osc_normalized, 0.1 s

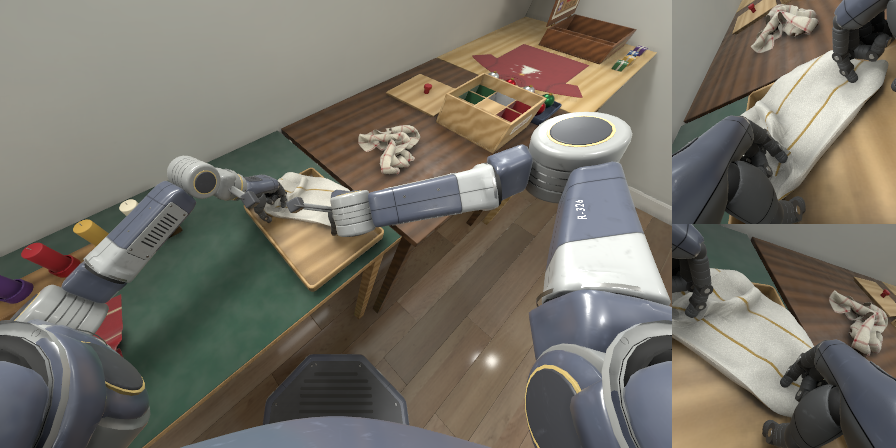R 482 3 26, 5 12 -99, 100 -8 4, 25, tips 15 19 125, 15 75 126, 6 43 75, -10 40 66, -22 39 60. L 518 162 25, -5 -12 -99, -83 56 -3, 26, tips 15 -18 124, 15 -75 126, 7 -43 75, -10 -40 66, -22 -39 60. Base. Head 0 55. Camera 106 1 556, 57 0 -82, 0 -100 0

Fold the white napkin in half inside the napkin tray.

[0.000, -0.001, -0.016, 0.000, 0.000, 0.000, 0.48, 0.000, 0.000, 0.000, 0.000, 0.000, 0.000, 0.000, 0.000, 0.000, 0.000, 0.000, 0.000, 0.000, 0.000, 0.000, -0.001, 0.000, -0.013, 0.000, 0.000, 0.000, 0.45, 0.000, 0.000, 0.000, 0.000, 0.000, 0.000, 0.000, 0.000, 0.000, 0.000, 0.000, 0.000, 0.000, 0.000, 0.000, 0.000, 0.000, 0.000, 0.000, 0.000]
